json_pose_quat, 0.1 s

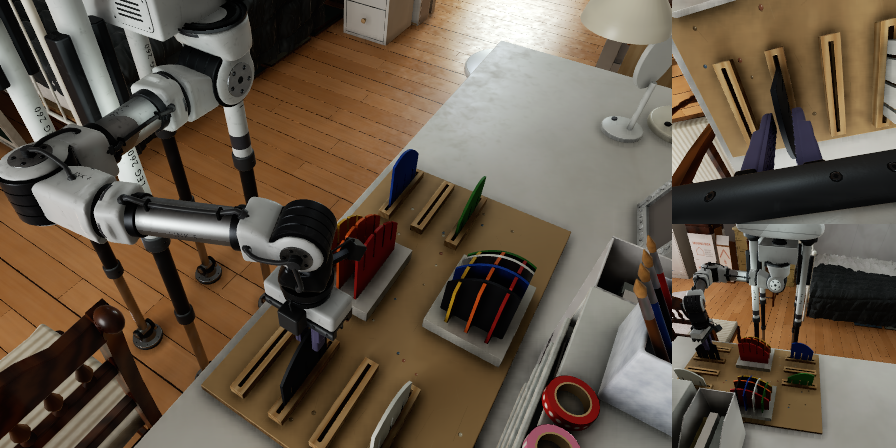R 608 -279 124, 0 0 -100, 100 -5 0, 18. Base. Camera 828 -584 773, -34 59 -73, 86 51 1
{"arm": {"position": [0.608, -0.279, 0.124], "rotation": [0.000, -0.725, -0.689, 0.001], "gripper": 0.018}, "base": [0.000, 0.000, 0.000]}

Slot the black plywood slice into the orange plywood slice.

{"arm": {"position": [0.607, -0.279, 0.093], "gripper": 0.012}}
